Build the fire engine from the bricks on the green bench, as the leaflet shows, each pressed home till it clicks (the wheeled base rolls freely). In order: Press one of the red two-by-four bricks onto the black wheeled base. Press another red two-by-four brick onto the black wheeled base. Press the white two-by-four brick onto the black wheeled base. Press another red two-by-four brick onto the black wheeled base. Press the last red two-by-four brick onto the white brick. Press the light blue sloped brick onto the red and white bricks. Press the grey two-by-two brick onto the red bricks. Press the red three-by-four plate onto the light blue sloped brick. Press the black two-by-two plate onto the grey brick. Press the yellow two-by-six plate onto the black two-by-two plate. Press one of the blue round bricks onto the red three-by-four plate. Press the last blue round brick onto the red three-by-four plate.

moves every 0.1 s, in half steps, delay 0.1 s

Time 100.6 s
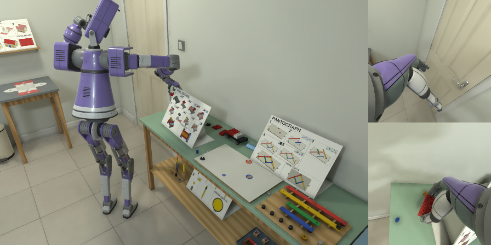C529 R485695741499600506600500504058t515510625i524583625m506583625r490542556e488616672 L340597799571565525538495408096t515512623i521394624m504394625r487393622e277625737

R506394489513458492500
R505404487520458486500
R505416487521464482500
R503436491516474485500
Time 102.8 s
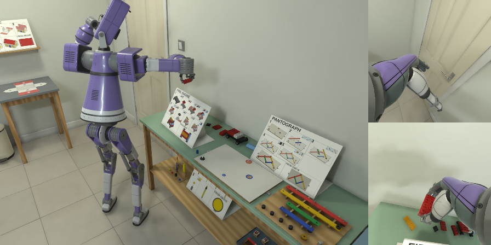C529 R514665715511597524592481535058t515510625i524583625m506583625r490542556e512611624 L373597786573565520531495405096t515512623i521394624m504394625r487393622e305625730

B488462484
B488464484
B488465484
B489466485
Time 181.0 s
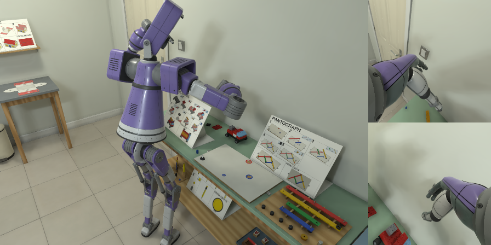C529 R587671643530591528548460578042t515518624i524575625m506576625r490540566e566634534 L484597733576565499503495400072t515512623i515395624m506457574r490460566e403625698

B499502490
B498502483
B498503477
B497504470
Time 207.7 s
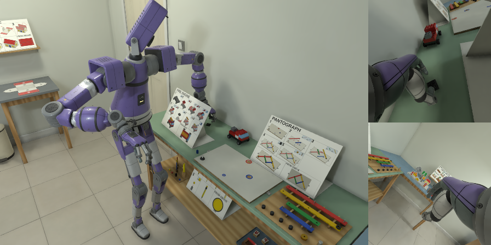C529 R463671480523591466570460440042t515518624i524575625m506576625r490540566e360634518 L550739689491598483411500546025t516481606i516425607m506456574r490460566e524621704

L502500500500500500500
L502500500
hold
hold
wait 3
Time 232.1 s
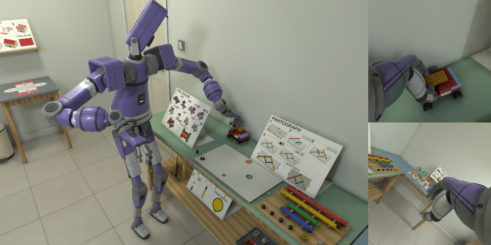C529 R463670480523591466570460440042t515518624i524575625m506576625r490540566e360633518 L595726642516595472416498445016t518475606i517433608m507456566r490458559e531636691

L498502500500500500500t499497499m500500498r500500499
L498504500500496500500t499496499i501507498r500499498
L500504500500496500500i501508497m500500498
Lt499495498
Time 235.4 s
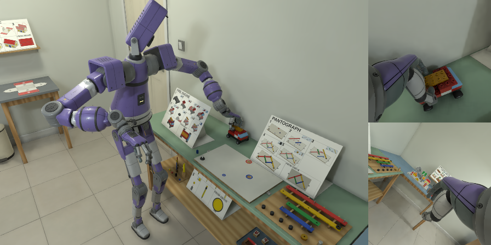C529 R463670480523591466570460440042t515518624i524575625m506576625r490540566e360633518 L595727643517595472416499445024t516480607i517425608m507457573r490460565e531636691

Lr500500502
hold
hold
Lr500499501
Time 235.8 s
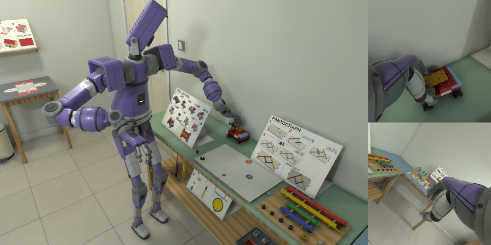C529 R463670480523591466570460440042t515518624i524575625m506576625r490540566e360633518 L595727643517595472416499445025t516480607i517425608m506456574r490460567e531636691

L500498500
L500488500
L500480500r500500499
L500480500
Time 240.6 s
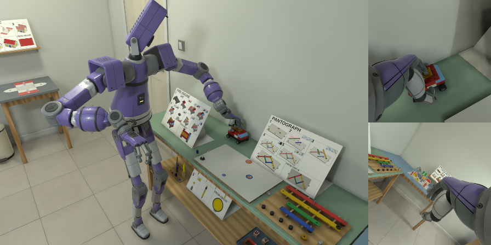C529 R463670480523591466570460440042t515518624i524575625m506576625r490540566e360633518 L592725631512594469416494447024t516480607i517426605m506456574r490459567e532638687

L492518498i499500503
hold
L494514499i499499504
L497504497
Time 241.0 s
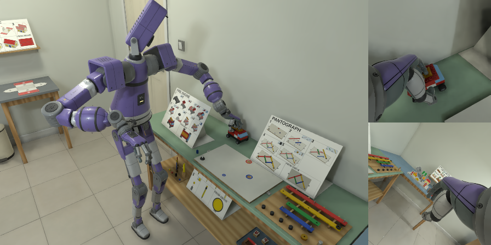C529 R463671480523591466570460440042t515518624i524575625m506576625r490540566e360633518 L592725631513594469416494447024t516480607i517427606m506456574r490459567e532639687

L498496498i498498504
L501486496
L502480498i499498502
L504484499i500500499
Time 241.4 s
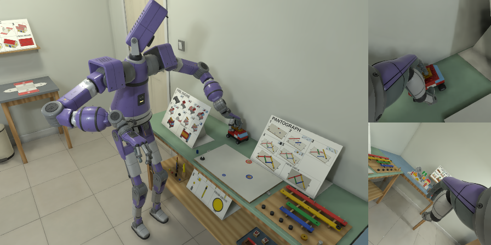C529 R463670480523591466570460440042t515518624i524575625m506576625r490540566e360633517 L592723630511594469416492447025t516480607i516425610m506456574r490459567e533637688

hold
L500500500i500501498
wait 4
L500504500
L496508507
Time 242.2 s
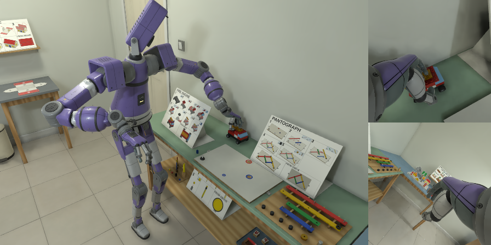C529 R463670480523591466570460440042t515518624i524575625m506576625r490540566e360633517 L592722630511594469416492447024t516480607i516426608m506456574r490459567e533637688

L479506538
L462502567
L464502562
L477504538
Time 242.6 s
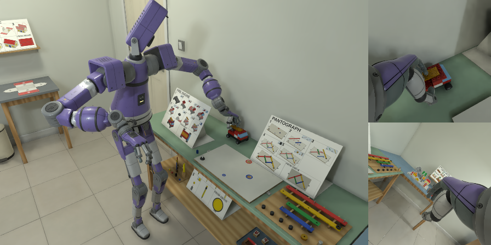C529 R463670480523591466570460440042t515518624i524575625m506576625r490540566e360633517 L587723640511594469416492447025t516480607i516426608m506456574r490459567e530630695

L490508518
L497508505
L498510500500500500500
L498510500
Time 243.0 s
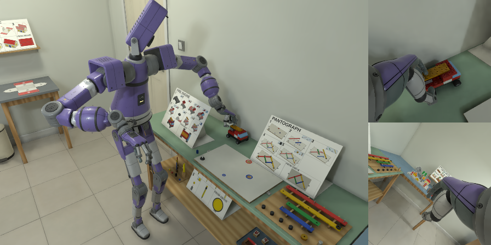C529 R463670480523591466570460440042t515518624i524575625m506576625r490540566e360633517 L585724643511594468416492447024t516480607i516426608m506456574r490459567e530630695

L498510500
L496514499
L494516499
L492518498
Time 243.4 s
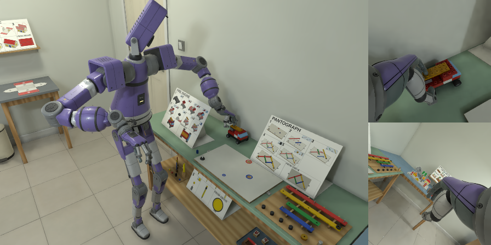C529 R463670480523591466570460440042t515518624i524575625m506576625r490540566e360633518 L585725643512594469415493447024t516480607i517427605m506456574r490459567e530630695

L492520498i499498504
L490524498
hold
L491522496i499497506
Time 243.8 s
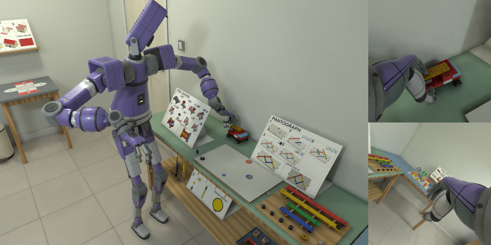C529 R463670480523591466570460440042t515518624i524575625m506576625r490540566e360633518 L585725644513594469416494447024t516480607i517427604m506456574r490459567e529631695

hold
Li498496507
L493514494i498495507
L495508495i497495507
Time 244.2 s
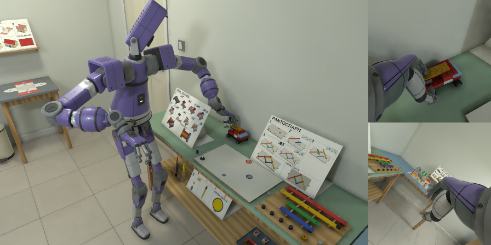C529 R463671480523591466570460440042t515518624i524575625m506576625r490540566e360633518 L585725644513594469416495447024t516480607i517428605m506456574r490459567e530631695

L497506495i497494507
L498504498
L498498498i498494504
L500494500
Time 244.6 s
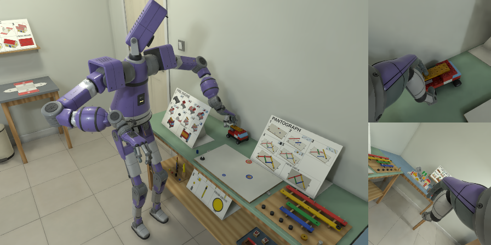C529 R463671480523591466570460440042t515518624i524575625m506576625r490540566e360633517 L585724643512594469415493447024t516480607i516427610m506456574r490459567e530629696

L502494500
Li499497500
Li501503497
Li501505496
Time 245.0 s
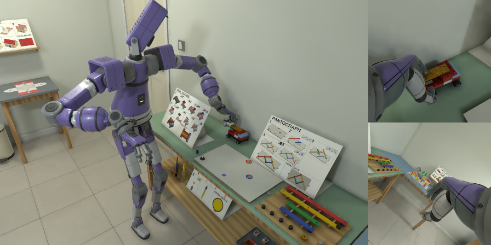C529 R463670480523591466570460440042t515518624i524575625m506576625r490540566e360633517 L585723643511594468416492447027t516480607i515421612m506456574r490459567e530629696

hold
hold
Li500500499
L500498500
L500496500
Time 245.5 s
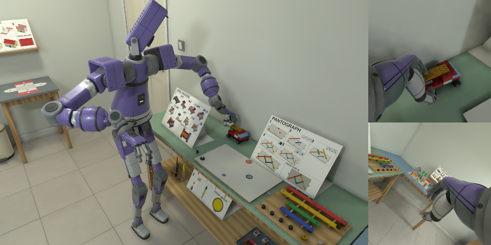C529 R463670480523591466570460440042t515518624i524575625m506576625r490540566e360633517 L585723643511594468416492447024t516480607i516426608m506456574r490459567e530629696

hold
L500500498
L506502483
L513502468
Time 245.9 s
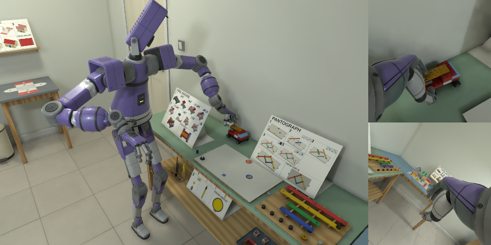C529 R463670480523591466570460440042t515518624i524575625m506576625r490540566e360633517 L585722642511594468416492447025t516480607i516426608m506456574r490459567e530629695

L513502468
L509504479
L504508493
L500510498
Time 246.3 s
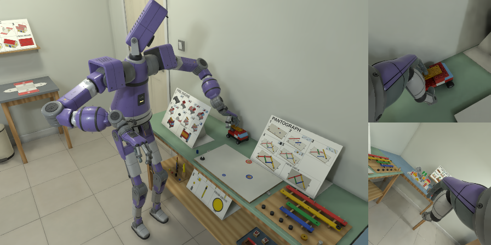C529 R463670480523591466570460440042t515518624i524575625m506576625r490540566e360633517 L587723637511594469416492447025t516480607i516426608m506456574r490459567e531633693

L498514500
L496516499
L496518501
L492522500i500500501e504506493
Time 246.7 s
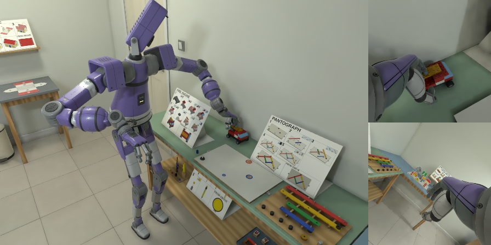C529 R463670480523591466570460440042t515518624i524575625m506576625r490540566e360633517 L587725637512594468416493447024t516480607i517426606m506456574r490459567e530635692

L490528500
L488532497i499499503
L486532499i498499504
L486530497i498498505
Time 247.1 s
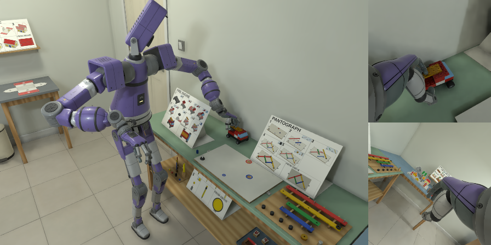C529 R463671480523591466570460440042t515518624i524575625m506576625r490540566e360633517 L587726638514594469416496447024t516480607i518427604m506456574r490459567e531635692

Li498498506
L489526495i498498507
L493514494i497497508
L497500495
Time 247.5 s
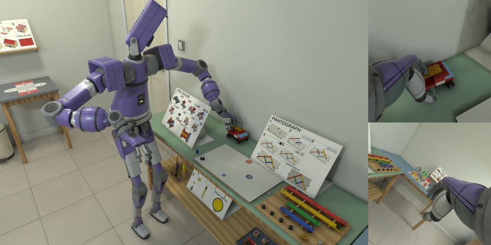C529 R463671480523591466570460440042t515518624i524575625m506576625r490540566e360633517 L587726638514594470416496447024t516480607i517427605m506456574r490459567e531635692

L499490496496502507500
L500484498i498497504
L502486498i498497502
Li500500498
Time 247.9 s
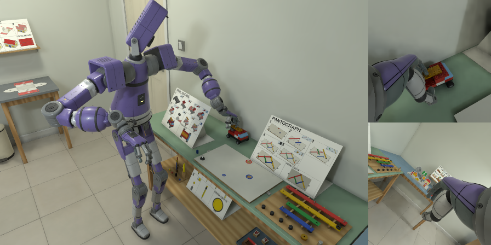C529 R463670480523591466570460440042t515518624i524575625m506576625r490540566e360633517 L587722637511594468415492448026t516480607i515424612m506456574r490459567e531632693

Li501502496
Li501502496
hold
Lt500498500i500504499
L505502505506500501500t500496500i500505500
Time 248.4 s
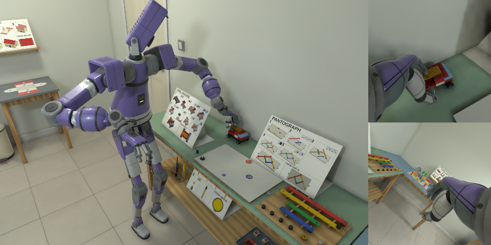C529 R463670480523591466570460440042t515518624i524575625m506576625r490540566e360633517 L588722637511594468415492448025t516480607i516426608m506456574r490459567e531632693

L510502508512500503500i501505500
L515504507515498505500i501505500
L517504508517498506500t501497500i501505500
L518504510519500506500t501497500i501505500
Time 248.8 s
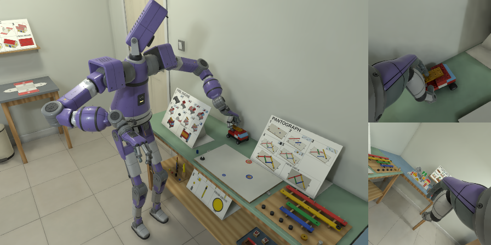C529 R463670480523591466570460440042t515518624i524575625m506576625r490540566e360633517 L590723639508597478416495446016t517476607i518433608m506456574r490459567e532634690

L516504512518500504500t500497500i500505500
L514504511516500503500t500497500i500505500
L513502507516500503500t500497500i500505500
L511502507513500505500t501496500i501505500
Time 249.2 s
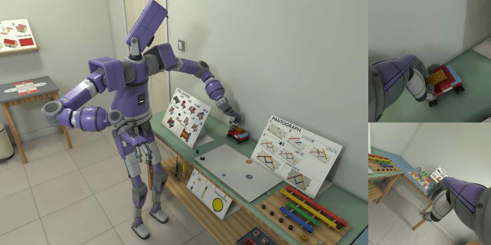C529 R463670480523591466570460440042t515518624i524575625m506576625r490540566e360633517 L594723642505599490416499446009t517472607i518439608m506456574r490459567e534637687

L507502504507500504500t501496500i501505500
L503502503504500501500t500496500
Lt500496500
L500504500t500496500
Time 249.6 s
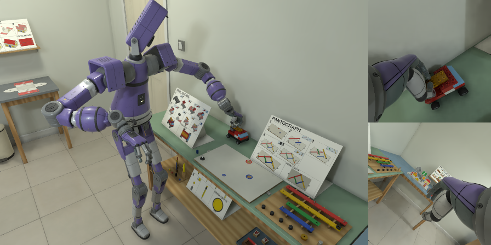C529 R463670480523591466570460440042t515518624i524575625m506576625r490540566e360633517 L595724642503600494416500446002t518467607i519444608m506456574r490459567e534637685

L500508500t500496500
L500510500t500496500
L500510500t500499498i500503498r500500499
L498512500t501496496i501506496m501500497r500500497
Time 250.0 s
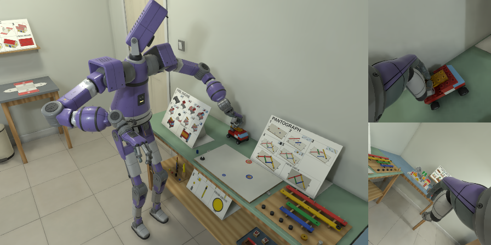C529 R463670480523591466570460440042t515518624i524575625m506576625r490540566e360633517 L595725642504600494416500446000t518463607i519444608m506456574r490459567e534638685

L494516499t500499500i500499501m500500501r500501500
L493518496i499497503r500500501
L493520496t499502502m500500502
L493526496t500501500i500500502m500500499r500500499
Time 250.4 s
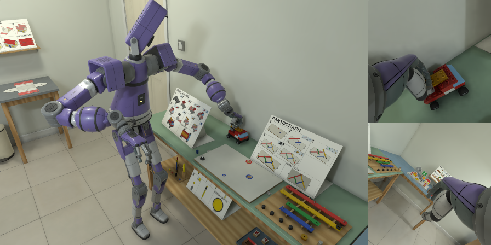C529 R463670480523591466570460440042t515518624i524575625m506576625r490540566e360633517 L595726642505600494416501446000t518460604i520447605m506456574r490460566e534639684

L492530498t500498499i500502500m500500497r500500497
L490534498i500503501m500500497
L488536497t500495499i500504501m500500497r500500497
L488536497t501493498i501506500m500500497r500500497
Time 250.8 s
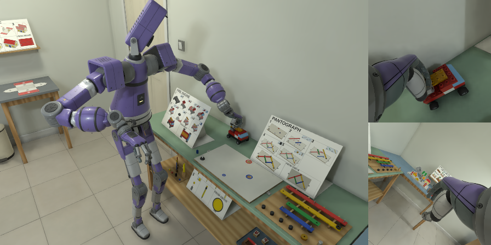C529 R463671480523591466570460440042t515518624i524575625m506576625r490540566e360633517 L595726642506600494416501446000t518460602i520448603m506456571r490460563e534640684

Lm500500497
Lm500500497r500500497
Lm500500497
Lm500500497r500499497
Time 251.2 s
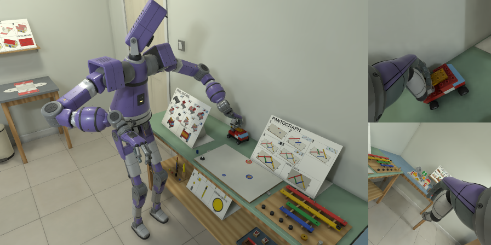C529 R463671480523591466570460440042t515518624i524575625m506576625r490540566e360633517 L595726642506600493416502445000t519459602i521448602m506456567r490460559e534640684

hold
Lm500500497r500499498
hold
hold
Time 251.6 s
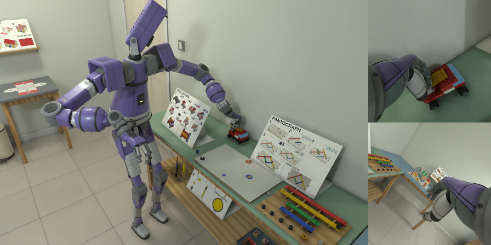C529 R463671480523591466570460440042t515518624i524575625m506576625r490540566e360633517 L595726642506600493416502445000t519459602i521448602m506456564r490458557e534640684

L492526500m500499499r500499499
L494516501
L496510499
L498506500
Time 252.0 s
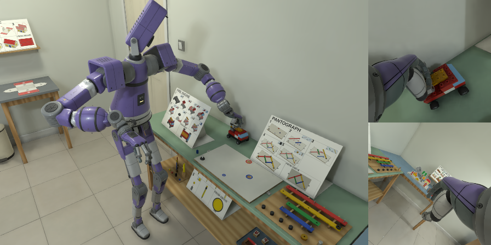C529 R463670480523591466570460440042t515518624i524575625m506576625r490540566e360633517 L595726642505600494416501446000t519459603i521448604m506455563r490457556e534639685

L498496500
L500488500t499495499i499503500r500499500
L502490500t499498500i498500501
Lt499503502i498495503m500501508r500502507
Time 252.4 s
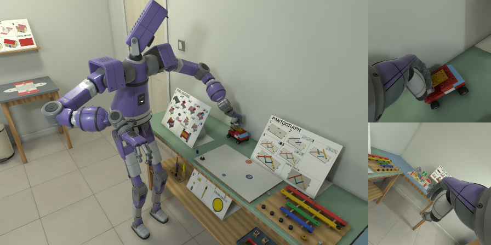C529 R463670480523591466570460440042t515518624i524575625m506576625r490540566e360633517 L595724642504600494416500446000t518459605i520448606m506455563r490457556e534638685

Li499496502r500502507
L500500500
Lr500501505
R500500500 Lt500501500i500499500m500500502
